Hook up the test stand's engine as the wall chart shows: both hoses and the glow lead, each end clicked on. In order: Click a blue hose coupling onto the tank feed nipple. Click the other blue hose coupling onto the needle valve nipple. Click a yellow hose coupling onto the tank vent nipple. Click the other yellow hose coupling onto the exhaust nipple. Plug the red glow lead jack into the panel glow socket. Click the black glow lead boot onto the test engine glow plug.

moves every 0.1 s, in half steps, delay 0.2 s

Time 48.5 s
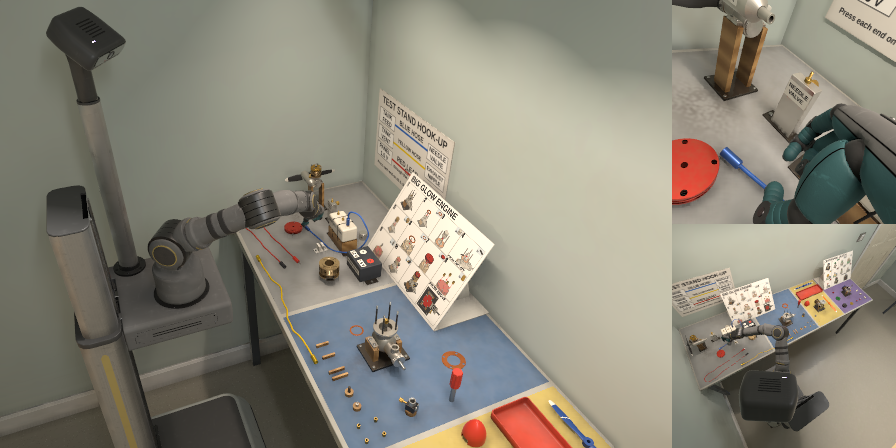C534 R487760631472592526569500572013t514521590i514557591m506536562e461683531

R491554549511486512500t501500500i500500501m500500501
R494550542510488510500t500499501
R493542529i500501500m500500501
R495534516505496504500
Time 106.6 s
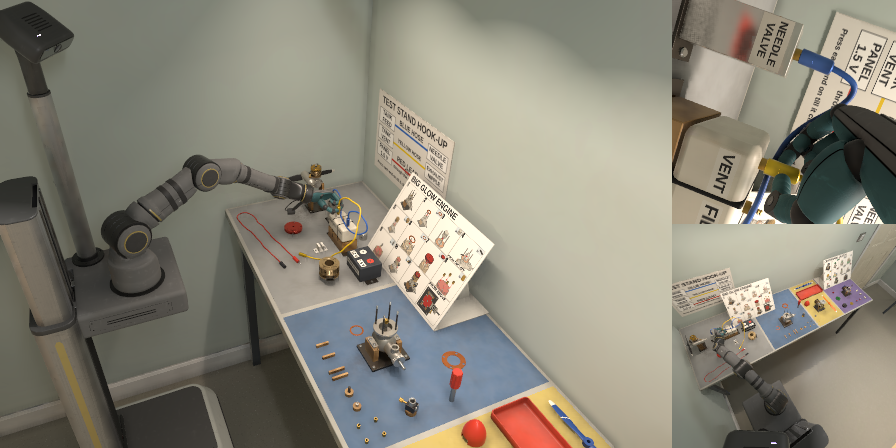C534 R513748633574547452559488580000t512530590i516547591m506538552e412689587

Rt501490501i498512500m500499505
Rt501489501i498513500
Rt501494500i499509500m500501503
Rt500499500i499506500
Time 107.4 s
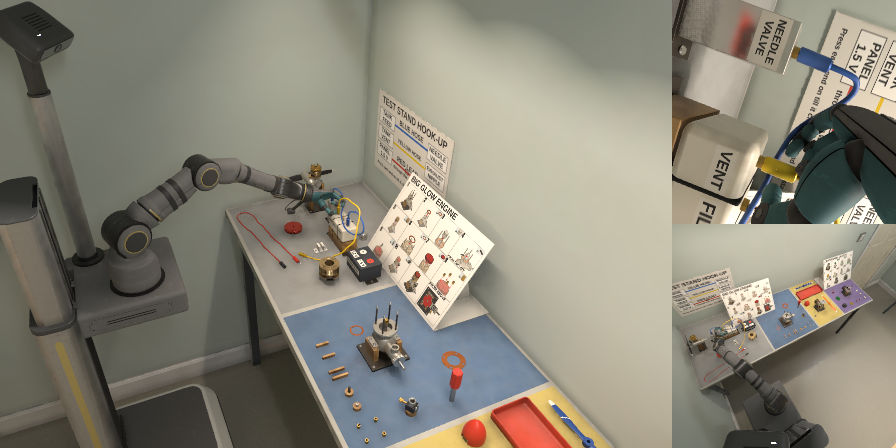C534 R513748632574547452559489580017t514520591i514563591m506536562e412688587

R435468532499508514500i500498501
R446470514499514526500i500496500
R460480495499518535500
R473486481500520541500
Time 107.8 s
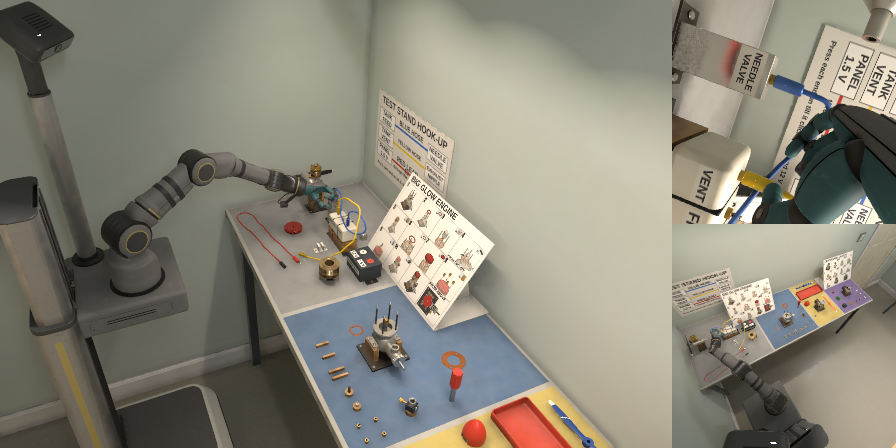C534 R506744637572549451560491580017t514520591i514562592m506537562e409684588

R479488475501522543500
R481490474502522545500
R480490472503520546500
R480492468506514547500
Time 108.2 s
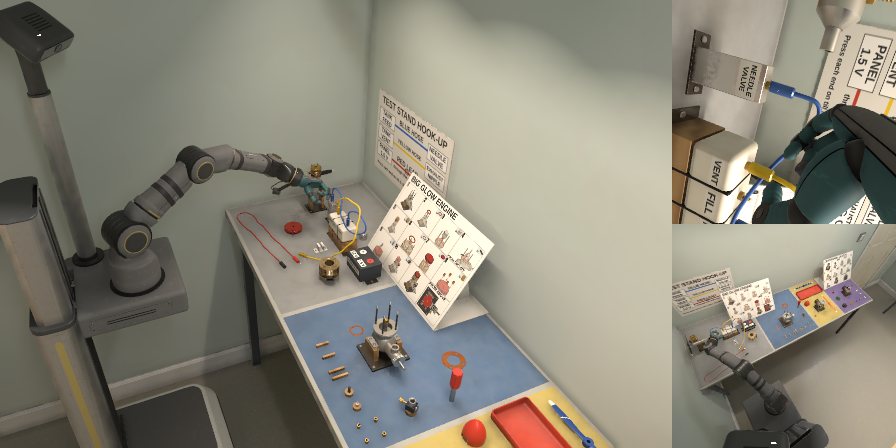C534 R499742635555562444569504572015t514520591i514559592m506537562e410681585

R479492466509508548500
R478494464510502547500
R478494464512498546500
R478494462512496546500
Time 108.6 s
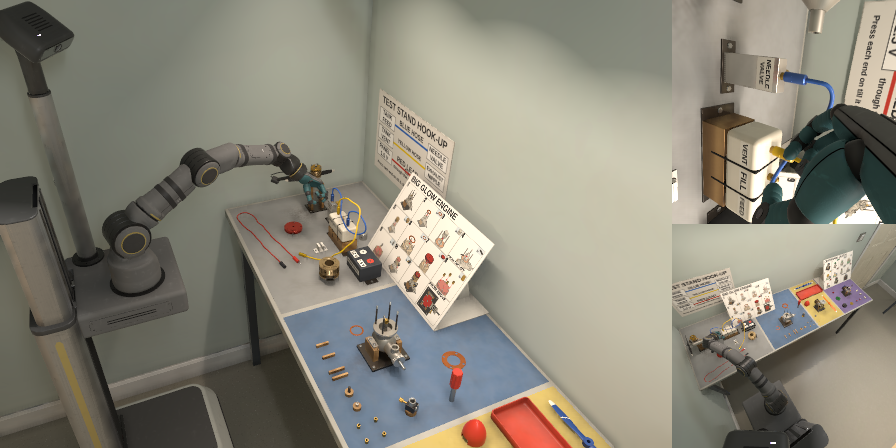C534 R495741631532575442572521566015t514520591i514559592m506537562e414681581

R478496462513494548500
R483500461515494547500
R487506461518492545500
R492512461524492542500
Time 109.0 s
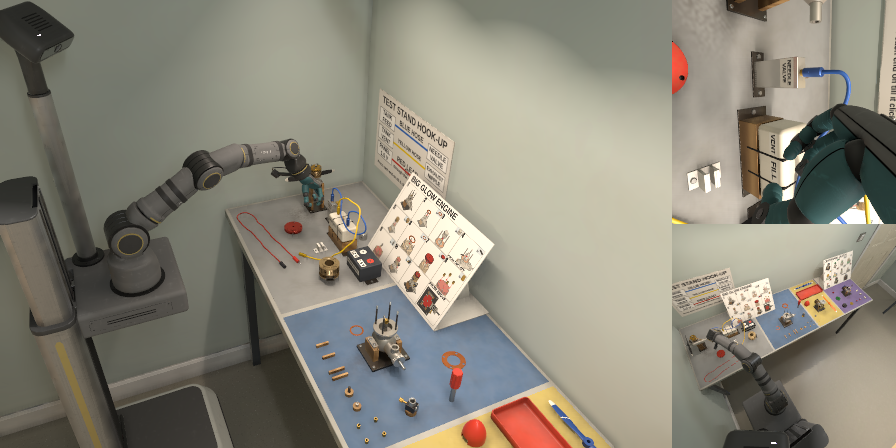C534 R490741625512584448563534569015t514520591i514559592m506537562e417679573

R496516461527490540500
R499520462529490539500
R501522461529490539500
R502524462531492538500
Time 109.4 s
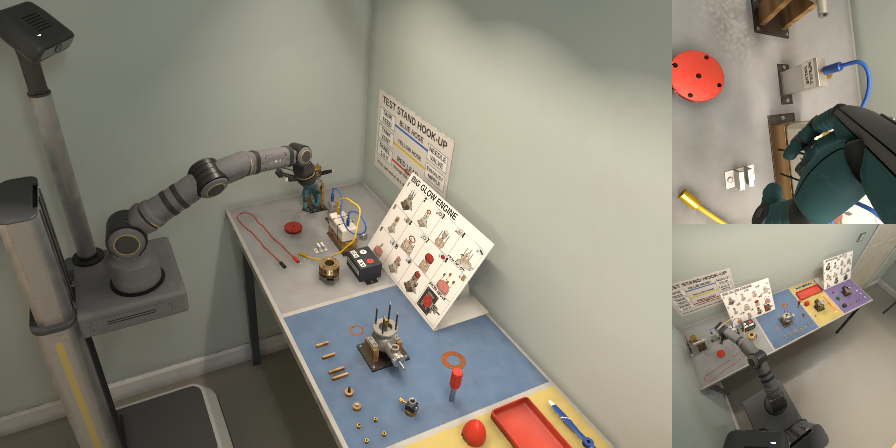C534 R488743619493590458551540577015t514520591i514559592m506537562e422681566

R503524461531492535500
R505526465537494530500
R508528466540494526500
R510530469543496524500
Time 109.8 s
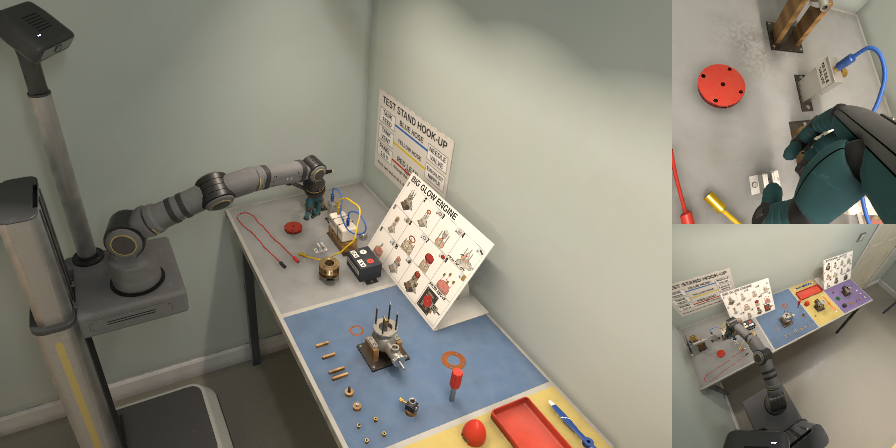C534 R487746614475593473538535586015t514520591i514559592m506537562e428687558

R511530471544498521500
R511534471544498521500
R511540471543498519500
R510558476535498517500
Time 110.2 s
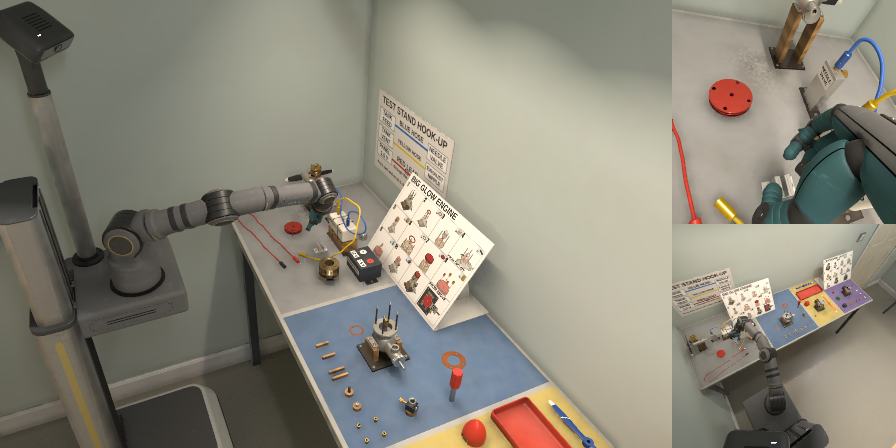C534 R488751610462592494531519593015t514520591i514559592m506537562e432695551

R506576483526498513500
R502578492
R500566496
R499540498
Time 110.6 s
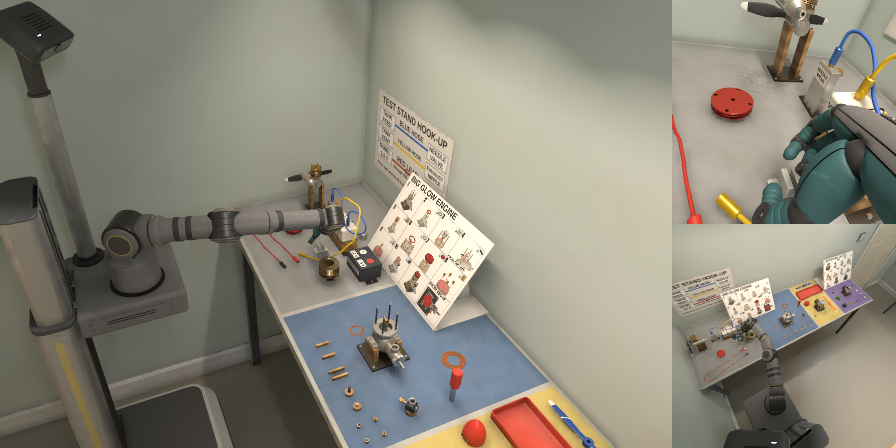C534 R490760606453588512529502596015t514520591i514559592m506537562e434708548

hold
R500506500
hold
hold
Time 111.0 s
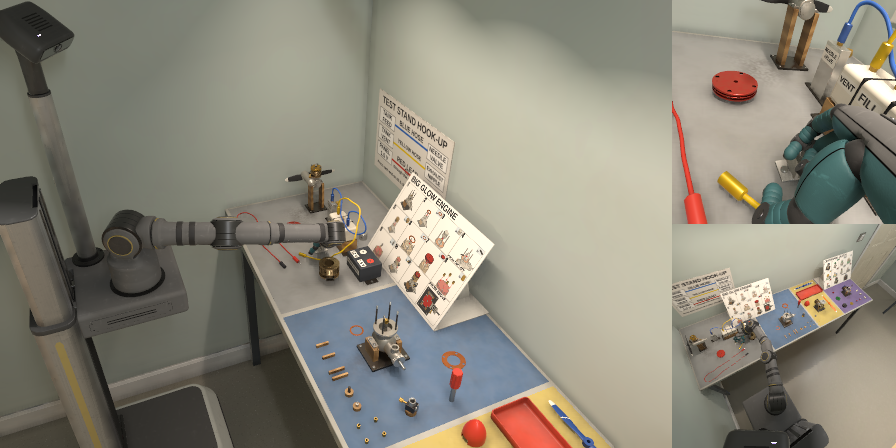C534 R490768606452587514529500596015t514520591i514559592m506537562e434714550

hold
R496502500497508495500i500499500
R487508501493514492500t500501499i500497499m500500499e501450428
R477512497490520490500i500497500m499500500e495432413
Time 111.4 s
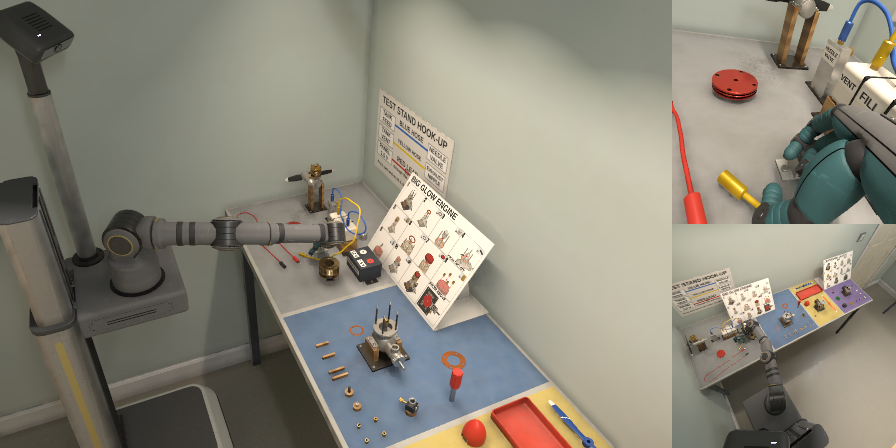C534 R490768606452587514529500596015t514520591i514559592m506537562e434715551

R473512497489522488500i500498499e492438424
R473512497488524486500t501503499i501497499m500500499
R474514499489524488500t500500501i500499500m500500501
R476520498490520490500t500502500i500497500m500500499
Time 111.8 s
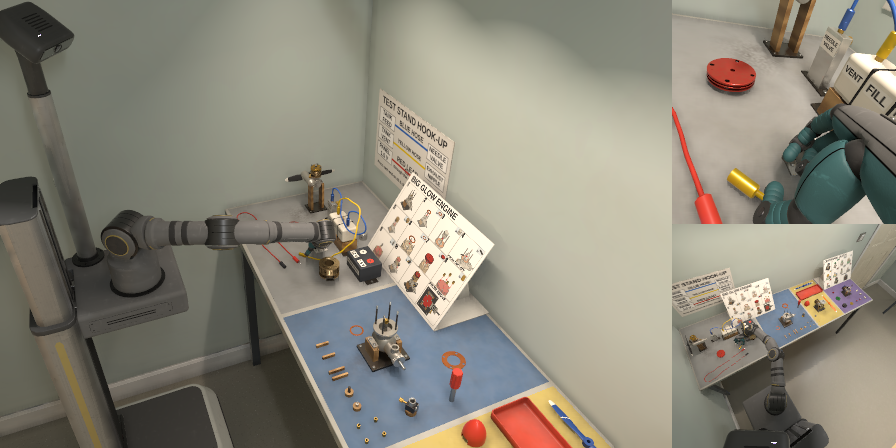C534 R487771606459590514540504592013t514521590i514556591m505536562e433706539

R479526500492514493500t500500501i499501501m500500501
R487528501i500501500
R492526502
Ri500501500
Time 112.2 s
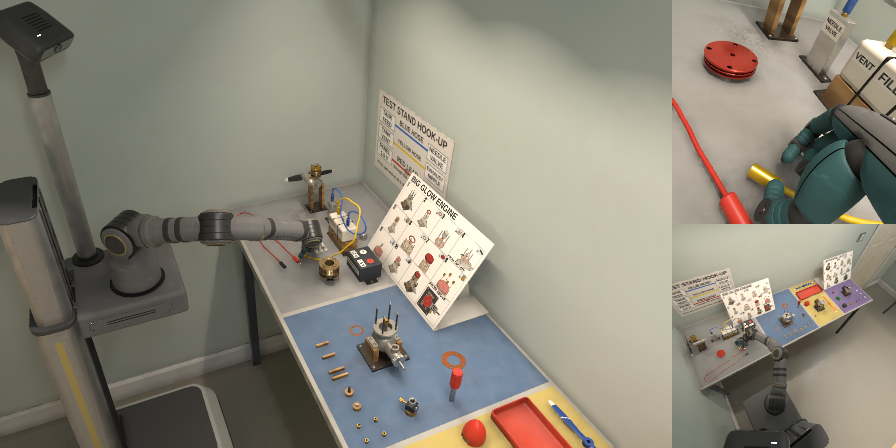C534 R483774606466593513549506587010t514523590i514555592m505536562e431698533

hold
hold
Rt500503500i500498501
R500502500t500505500i500496501
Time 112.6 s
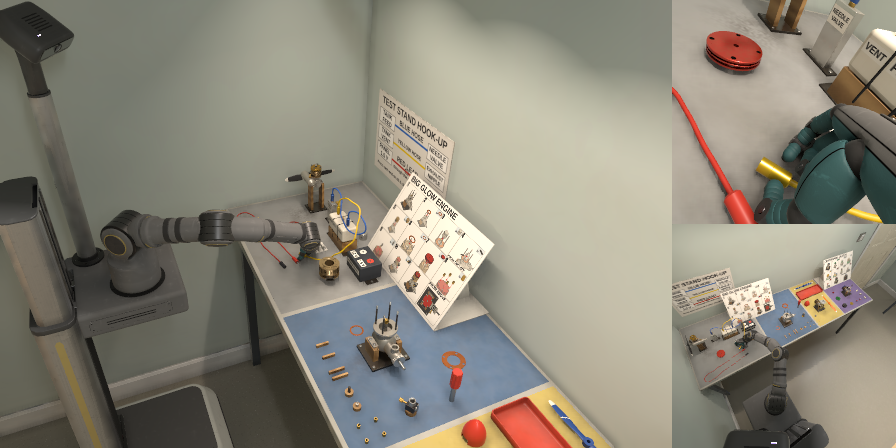C534 R483777606466593513550507586011t514522591i515556591m505536562e431698533

hold
Ri500495500
Ri501495500
Ri501495500
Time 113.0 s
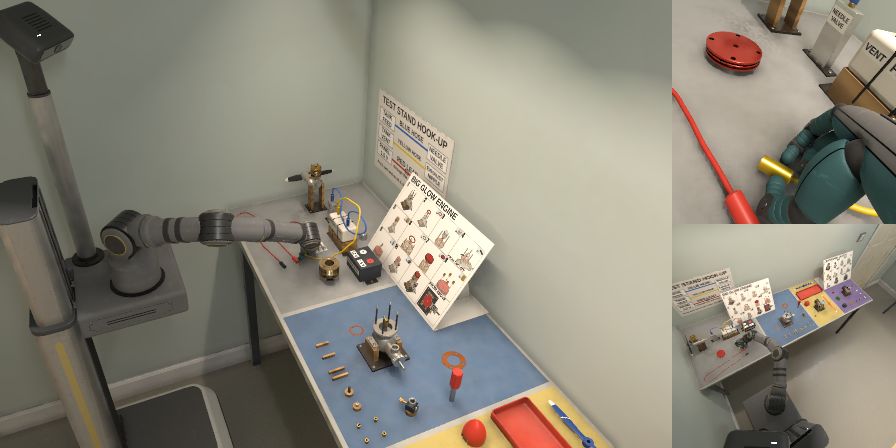C534 R483777606466593513550506586005t514527591i515553592m505536562e431698533

Rt500502500i500495500
Rt501499499i500499499
Rt501502498i500498498m500500498
Rt501505497i501496497m500500497
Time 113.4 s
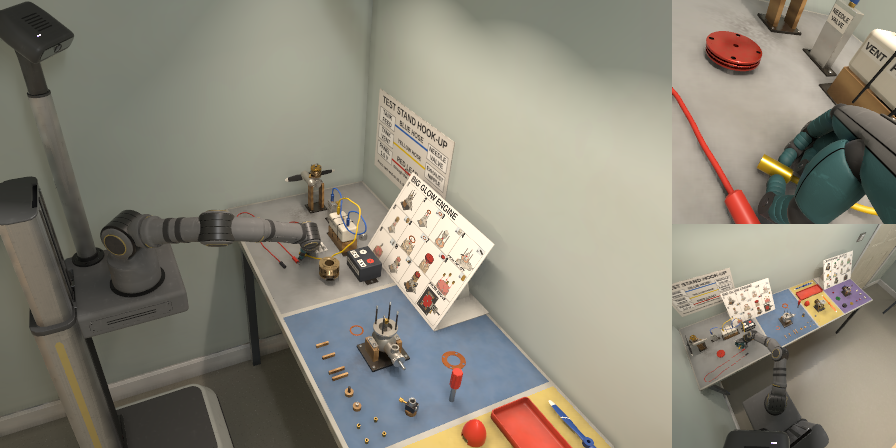C534 R483777606466593513550506586003t514527591i515548592m505536562e432698533

hold
Ri500496499m500500497
Rt500502499i500498500m500500497
hold
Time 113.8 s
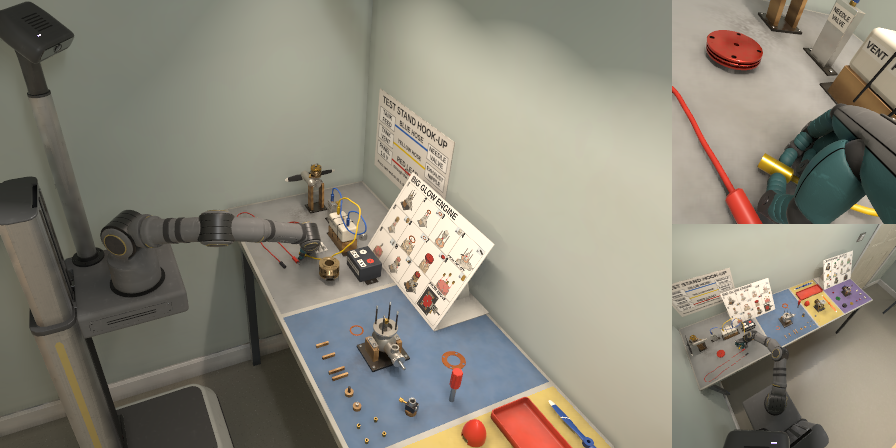C534 R483777606466593513550507586002t515528590i516548590m505537560e432699533

Rm500500497
hold
hold
R500478500t501505498i501496498
R498454501499500498500t501509496i502492496
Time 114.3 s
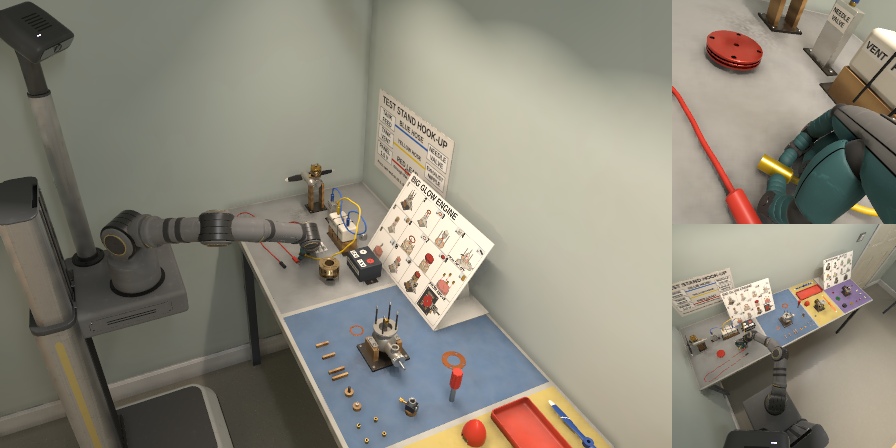C534 R483777606466593513550507586002t515527590i515548591m505537556e432698533

R493428508494498494500t501512495i502490495m500501499
R487416519489496488500m500501498
R479414532481492479500t501514493i501487493
R472418543474488471500t503516491i502485490
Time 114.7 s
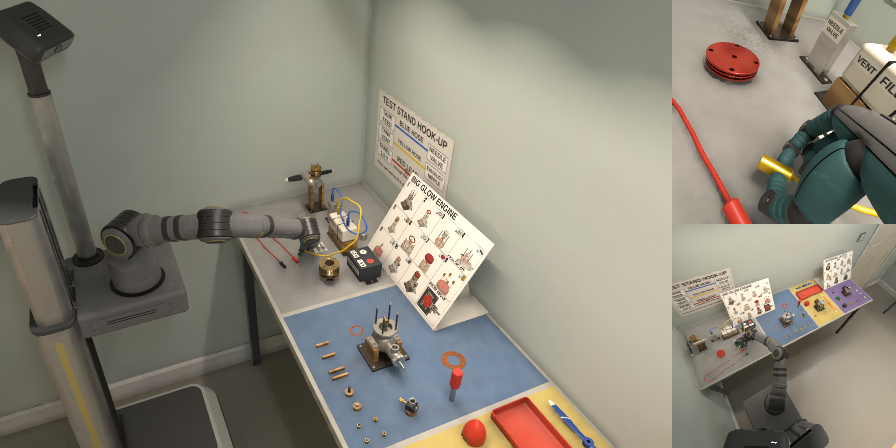C534 R482771606467594512550507586001t515528590i517547591m505537555e430694533

R466422549471486466500t503518489i502483488m500500499
R465422552470486464500t504521487i504482486
R465424552469486462500t504523485i505480484
R466424554469486462500t504523484i505479483
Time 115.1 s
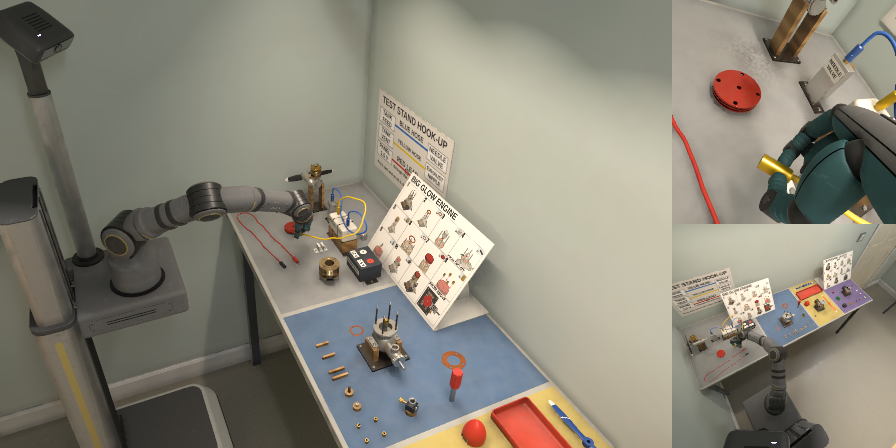C534 R479758612480598498546511588001t514529590i516547591m505538554e425679540

R469426554471486461500
R471428555473486460500t504521486i505481485
R475432558476488458500t503517489i504483488m500501499
R481434559478488457500t502513493i503487492m500501498
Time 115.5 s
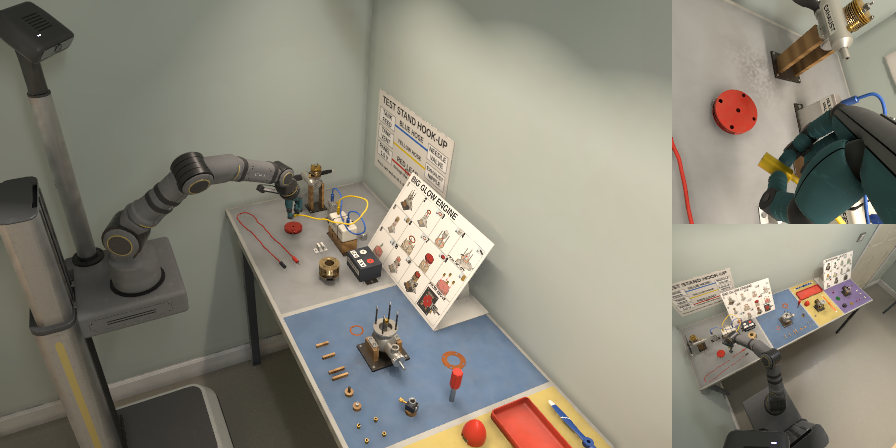C534 R474746620503598481542517589000t515530590i516547591m505538553e415666551

R484438562481490453500t501510495i502489494
R489440561482490453500t501511494i503488493m500500499
R491444562484490452500t501512494m500500501
R494446563485490453500t501512494
